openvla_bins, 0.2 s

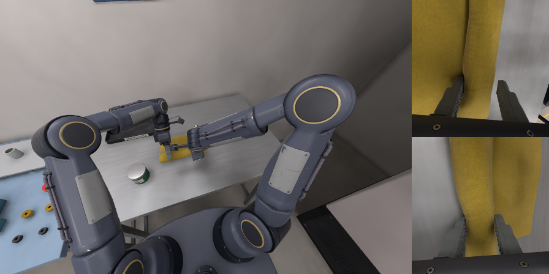R -57 62 670, -14 24 96, -27 -94 20, 36. L -171 82 650, 14 93 35, 26 31 -92, 44. Base. Camera 579, 0 -64 -77

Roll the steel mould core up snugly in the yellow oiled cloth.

127 127 130 108 134 124 55 128 126 127 149 123 132 122 128 128 128
